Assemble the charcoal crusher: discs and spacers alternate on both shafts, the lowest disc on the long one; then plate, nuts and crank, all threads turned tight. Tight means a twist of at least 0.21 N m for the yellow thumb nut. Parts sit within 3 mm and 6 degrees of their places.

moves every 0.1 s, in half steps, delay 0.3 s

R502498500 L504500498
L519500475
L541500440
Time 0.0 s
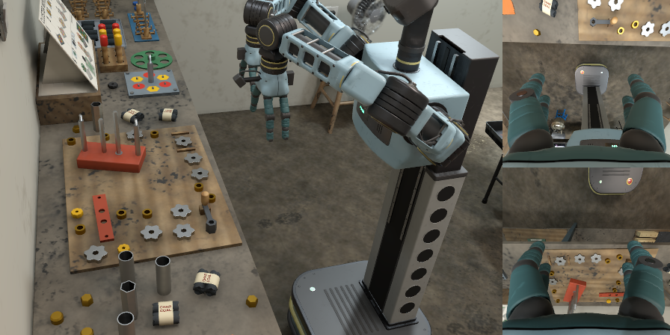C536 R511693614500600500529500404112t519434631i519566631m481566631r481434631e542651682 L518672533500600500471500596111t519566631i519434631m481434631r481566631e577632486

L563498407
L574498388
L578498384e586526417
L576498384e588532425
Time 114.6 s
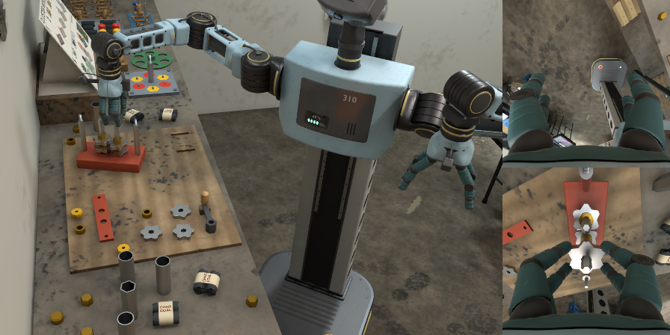C536 R410720603500600500505500600039t519473631i519528631m481530631r481471631e470668651 L603672474500600500408500540111t519566631i519434631m481434631r481566631e666648504

R502530500t500510498i501483495m501482495r501518495
Rt500503499i500494499m500494499r500506499
R502502502t500499500i500501500m500501500r500499500
Rt500497500i500503500m500503500r500497500
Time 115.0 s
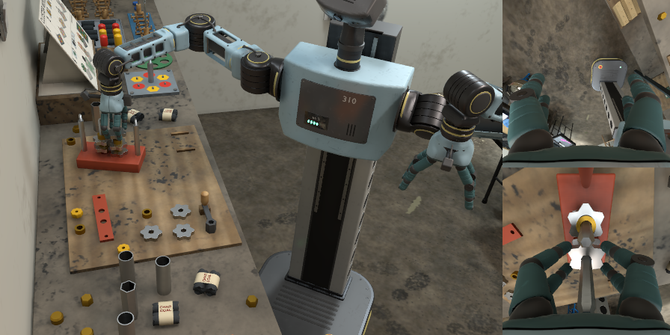C536 R410731603500600500505500600039t519473631i519528631m481530631r481471631e470670651 L603672474500600500408500540111t519566631i519434631m481434631r481566631e666649504

R502498502t500495500i500505500m500505500r500495500
Rt500494500i500506500m500505500r500495500
Rm500503500r500497500
Ri500503500m500501500
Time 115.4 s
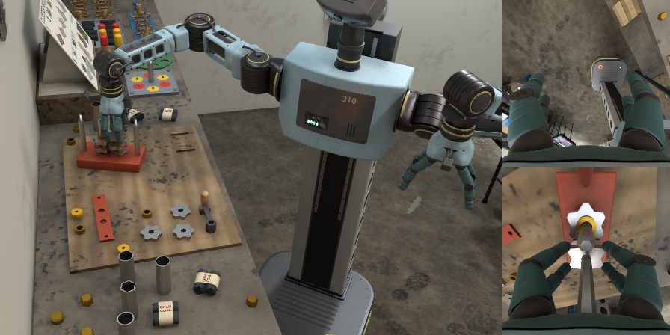C536 R410733603500600500505500600044t519470631i519530631m481532631r481468631e470670651 L603672474500600500408500540111t519566631i519434631m481434631r481566631e666649504

Ri500501500
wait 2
R502454502t500512500i500488500m500488500r500512500
R502412500
R502380496t500512500i500488500m500488500r500512500e498492498
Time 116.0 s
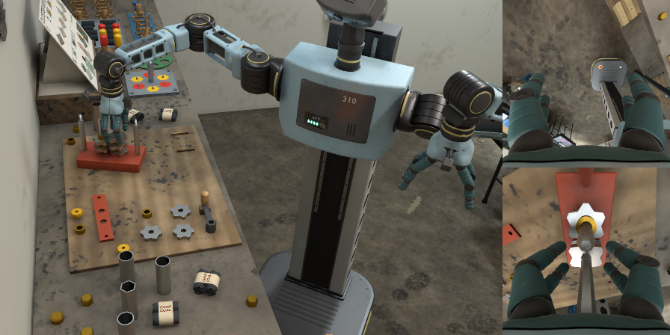C536 R410733603500600500505500600054t519465631i519535631m481535631r481465631e470670651 L603672474500600500408500540111t519566631i519434631m481434631r481566631e666649504

R501380486t500508500i500492500m500491500r500509500e485496489
R498404462t500504499i500493498m500493498r500507498
R493436436t500503500i500495500m500496500r500505500
R489478408t500503499i500494498m500494498r500506498
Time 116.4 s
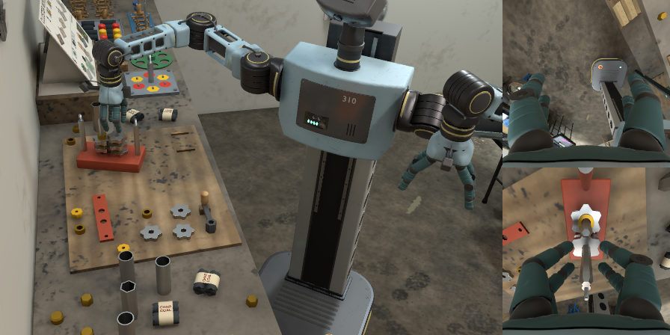C536 R410721603500600500505500600033t519476631i519525631m481525631r481475631e470668651 L603672474500600500408500540111t519566631i519434631m481434631r481566631e666649504

R486512393t500508498i500487496m500487496r500513496
R486538387t500501500i500498500m500498500r500502500
R486552387t500505499i500492498m500492498r500508498
R486560387t500499501i500502501m500502501r500498501
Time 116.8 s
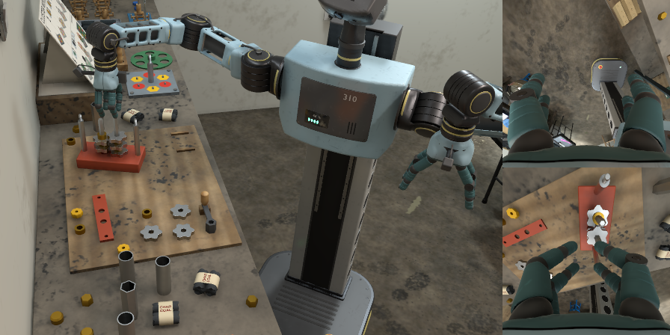C536 R409709594500600500505500600021t519481630i519518630m481519630r481482631e464668645 L603672474500600500408500540111t519566631i519434631m481434631r481566631e666648504

R486562387t500504499i500493498m500493498r500506498
R486564387t500497501i500506502m500506502r500494502
R486564387t500497501
R486564387
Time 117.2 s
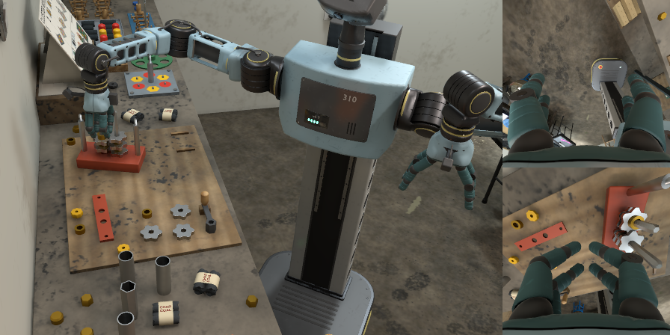C536 R406716575501600501505499600009t519486629i519511629m481511629r481489629e454669633 L603672474500600500408500540111t519566631i519434631m481434631r481566631e666648504

R486562387
R486562387
R486562389
R486560391
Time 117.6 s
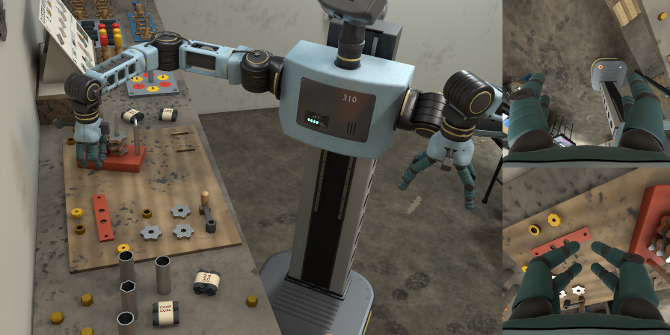C536 R404728555501600501505499600016t519483630i519515630m481516630r481485630e447673618 L603672474500600500408500540111t519566631i519434631m481434631r481566631e666648504

R487556399
R490546418
R493532442
R496516468
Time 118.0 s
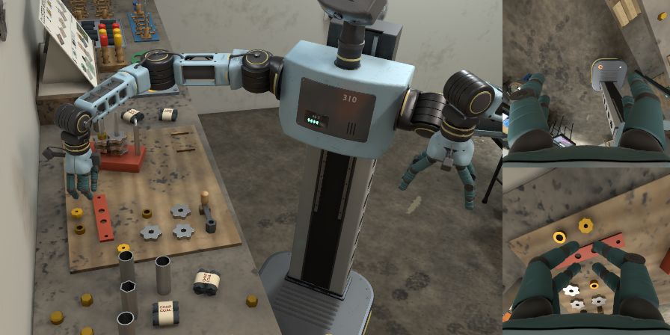C536 R401738536501600501505499600018t519483631i519517631m481517631r481484631e444678599 L603672474500600500408500540111t519566631i519434631m481434631r481566631e666648504

hold
R500500496
hold
hold
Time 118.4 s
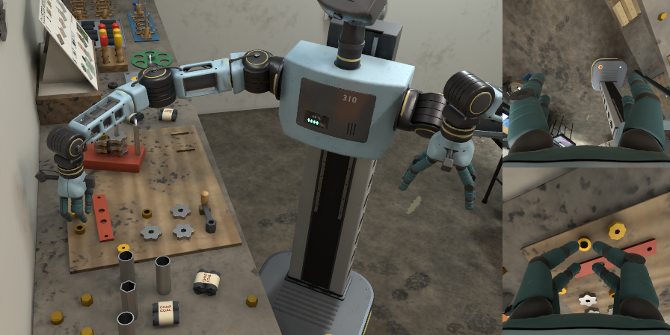C536 R400745524501600501505499600018t519483631i519517631m481517631r481484631e446682585 L603672474500600500408500540111t519566631i519434631m481434631r481566631e666648504

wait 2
R498524504
R496546504
R496558504
R498548502t500504500i500496500m500496500r500504500
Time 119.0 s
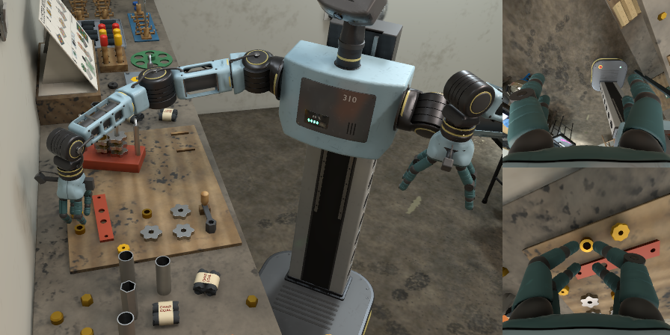C536 R400745523500600500505500600018t519483631i519517631m481517631r481484631e446682584 L603672474500600500408500540111t519566631i519434631m481434631r481566631e666648504

R502532502498500502500
R504518502
R502508502t500504500i500496500m500496500r500504500
Rt500504500i500496500m500496500r500504500
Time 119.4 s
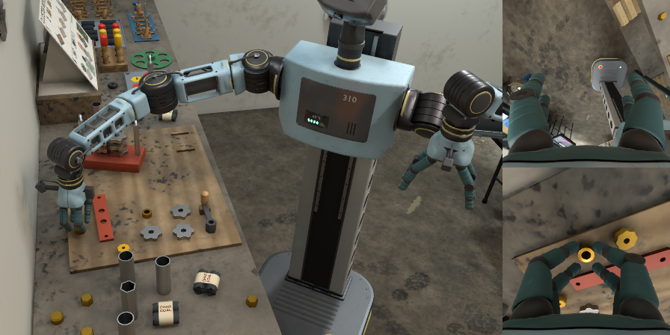C536 R399753524500600500505500600017t519484631i519516631m481516631r481484631e447685582 L603672474500600500408500540111t519566631i519434631m481434631r481566631e666648504

Rr500504500
Rt500504500i500496500m500496500r500504500
Rt500504500i500496500m500496500r500504500
Rt500504500i500496500m500496500r500504500
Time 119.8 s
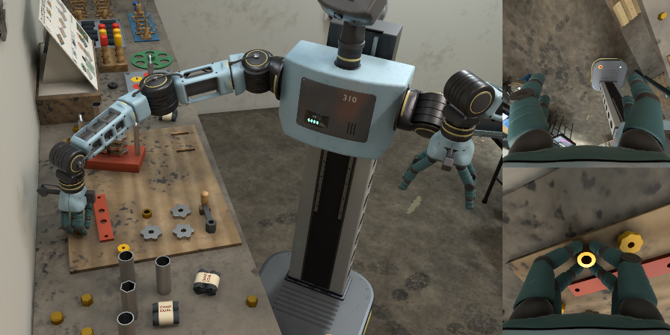C536 R399756524500600500505500600007t519489631i519511631m481512631r481488631e447686583 L603672474500600500408500540111t519566631i519434631m481434631r481566631e666648504

Rt500504500i500496500m500501500r500505500
Rt500502499i500497498m500497498r500504498
Rt500506497i500490495m500489495r500510495
R504494506t500510494i500483490m500482491r500516490
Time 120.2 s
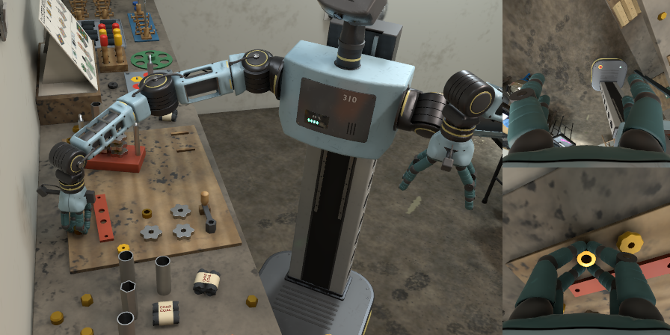C536 R399756524500600500505500600000t519493631i519508631m481508631r481492631e447686583 L603672474500600500408500540111t519566631i519434631m481434631r481566631e666648504

R507468528t499511494i500482490m500481490r500517490
R511440556502500498500m500482491
R513422585m500485492r500514492
R516420605t500510495
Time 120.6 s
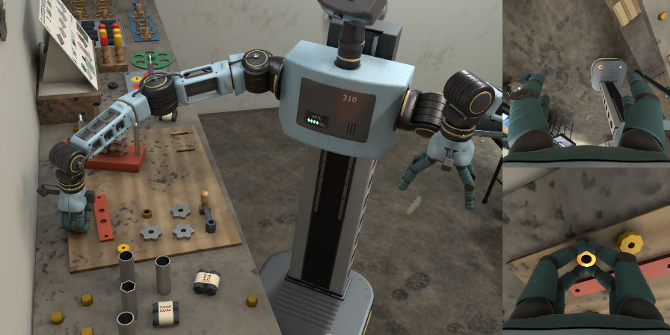C536 R399756524500600500505500600000t519495630i519506630m481507630r481495630e447686583 L603672474500600500408500540111t519566631i519434631m481434631r481566631e666648504

R518424615
R520426619
R520426619
R520426621i500486493
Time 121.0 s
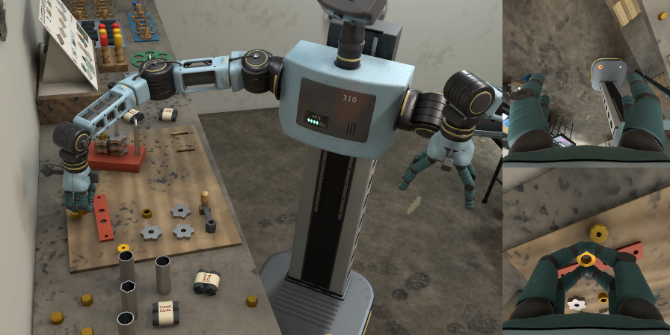C536 R400745535500600500505500600000t519495630i519506630m481504629r481498629e444680598 L603672474500600500408500540111t519566631i519434631m481434631r481566631e666648504

R520426619e535468602
R520426619e543476596
R520428619i500486492e547482588
R520428619e552482583
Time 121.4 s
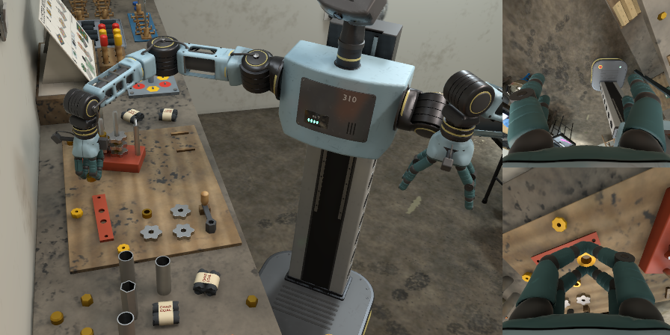C536 R403733555500600500505500600000t519497629i519503629m481504629r481498629e447673618 L603672474500600500408500540111t519566631i519434631m481434631r481566631e666648504

R518428619e554482575
R518430619e556486569
R518434617
R518444611
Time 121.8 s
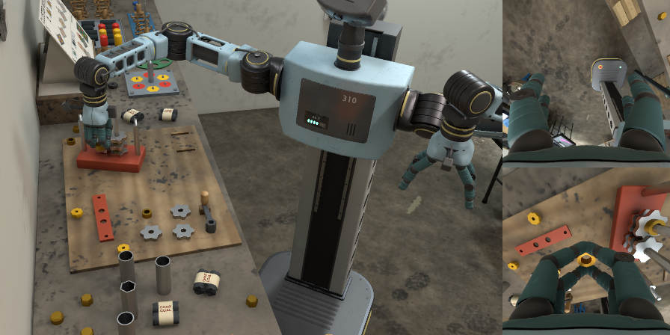C536 R406721575500600500505500600000t519497629i519503629m481504629r481498629e455669634 L603672474500600500408500540111t519566631i519434631m481434631r481566631e666649504

R517460591
R513476565
R508488538
R503496518
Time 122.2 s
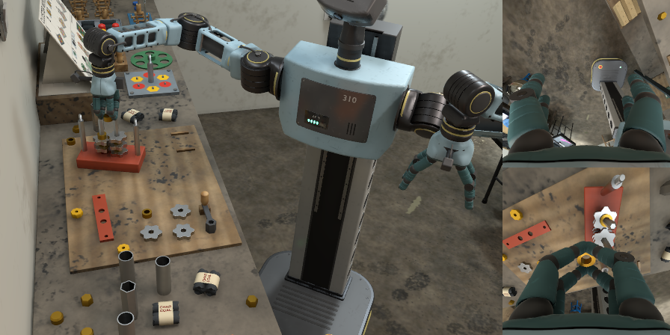C536 R408710595500600500505500600000t519497629i519503629m481504629r481498629e464666646 L603672474500600500408500540111t519566631i519434631m481434631r481566631e666648504

hold
hold
R502498502t499506497i500488494m500488494r500511494
Rt499505498i500491496m500491496r500508496
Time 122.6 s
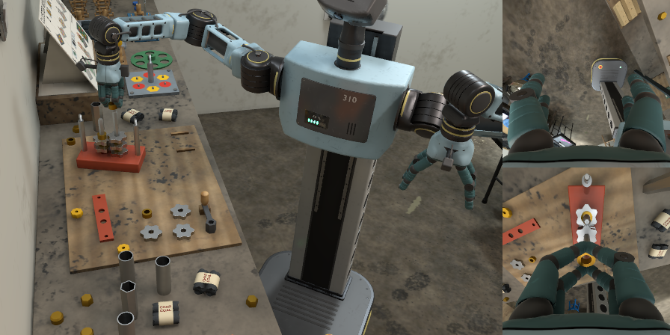C536 R410707603500600500505500600000t519497629i519503629m481504629r481498629e469665650 L603672474500600500408500540111t519566631i519434631m481434631r481566631e666649504

hold
hold
R504506502i500490495m500490495r500509496
R508516502t499506497r500510495
R508524502i500489494m500489494
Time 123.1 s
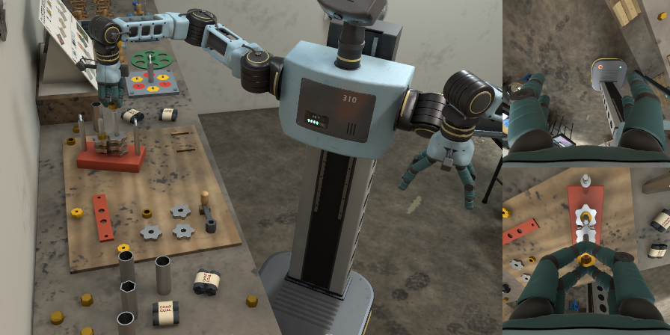C536 R410707603501600500505500600000t519497629i519503629m481504629r481498629e469665650 L603672474500600500408500540111t519566631i519434631m481434631r481566631e666649504

R506530502t500507497r500511495
R502542502m500488494
R502554502i500488494r500511494e504508504
R502562502r500512494e502514504
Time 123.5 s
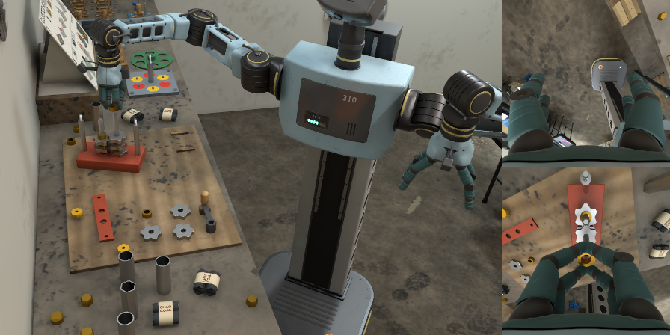C536 R410710603501600500505499600000t519496629i519503629m481504629r481498629e469665650 L603672474500600500408500540111t519566631i519434631m481434631r481566631e666649504

R502566500t499509495i500486492m500486492r500514492
R502566500t499510495i500485491m500484491r500515491
R502564500
R502546502
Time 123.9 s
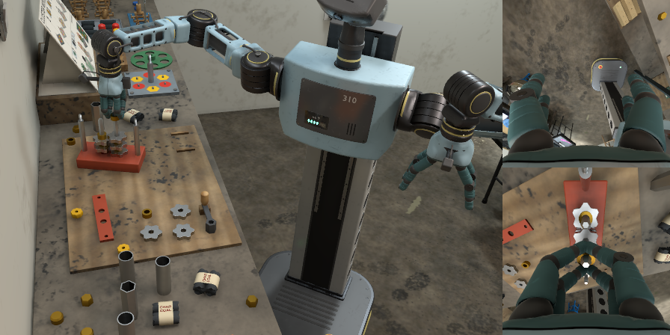C536 R410718604501600501505499600000t520497630i519503629m481504630r481497629e470667651 L603672474500600500408500540111t519566631i519434631m481434631r481566631e666649504

R502528502i500485492r500514492
Rt499504497i500491495m500491495r500508495
Rt499495500i500503499m500503499r500496500
Rt499488502i500512502m500511502r500487502
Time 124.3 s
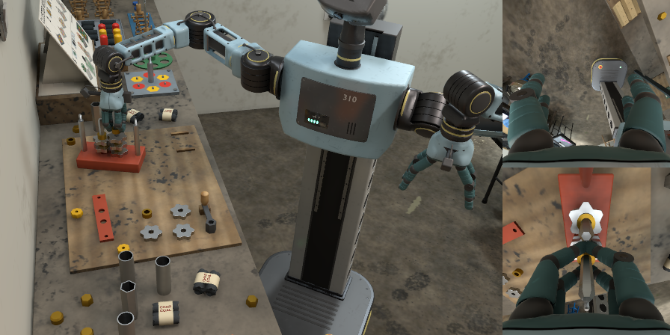C536 R410729603501600501505499600000t519497630i519503629m481504630r481498629e470668651 L603672474500600500408500540111t519566631i519434631m481434631r481566631e666648504

Rt499487502i500515502m500513502r500486502
Rt500489502i500514502m500512502r500486502
Rt500496501i500506501m500506501r500494501
Ri500501500m500502500r500498500
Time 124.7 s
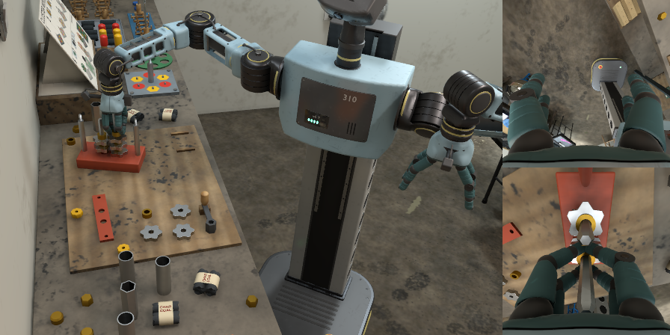C536 R410731603501600500505500600000t519492630i519506629m481506629r481494629e470668651 L603672474500600500408500540111t519566631i519434631m481434631r481566631e666648504

Rt500501500r500501500
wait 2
R502462500498500502500
R502426500
R504396502e506494504
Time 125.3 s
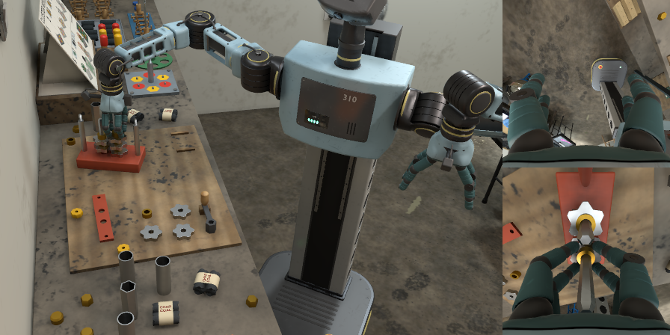C536 R410731603500600500505500600018t518483632i519517631m481516631r481483631e470668651 L603672474500600500408500540111t519566631i519434631m481434631r481566631e666648504

R504392502e498498498
R502406502
R502424502
R502454502
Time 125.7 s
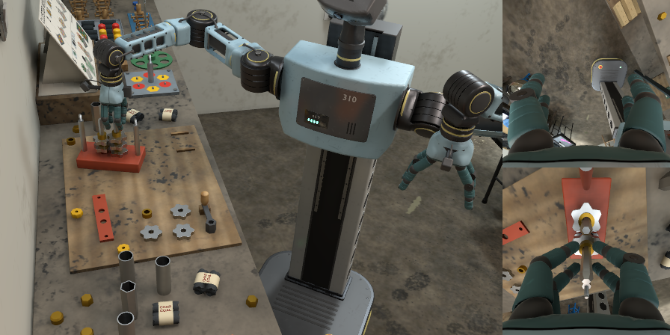C536 R410721603500600500505500600017t518483632i519517631m481516631r481484631e471666651 L603672474500600500408500540111t519566631i519434631m481434631r481566631e666648504

R502476502
hold
hold
hold
